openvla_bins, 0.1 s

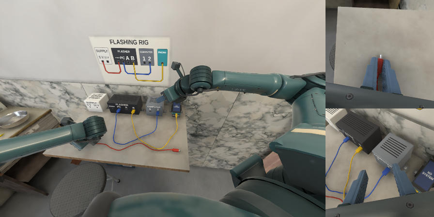R 1 -48 495, -53 19 83, 70 -45 55, 46. L -358 143 496, -64 39 66, 39 -58 72, 10. Base. Head -25 39. Camera 438, 0 -78 -63

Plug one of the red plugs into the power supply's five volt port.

128 128 128 128 128 128 106 125 125 123 128 128 128 0 128 128 128 128 128
